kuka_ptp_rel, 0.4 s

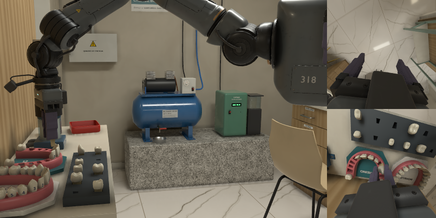R joints -14 128 -32 88 -42 38 -48, 328 -694 112, -1 1 -100, 54 84 0, 18. L joints 158 13 -114 118 -48 55 -158, 321 12 320, 0 0 -100, 0 -100 0, 94. Torso joints 547. Base. Camera 1015 -56 333, -90 -40 -17, -41 91 0

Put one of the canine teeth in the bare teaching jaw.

R: PTP_REL {A1 -5.15, A2 1.28, A3 0.06, A4 -3.70, A5 4.61, A6 2.99, A7 -13.19}
R: GRIP(9.7)
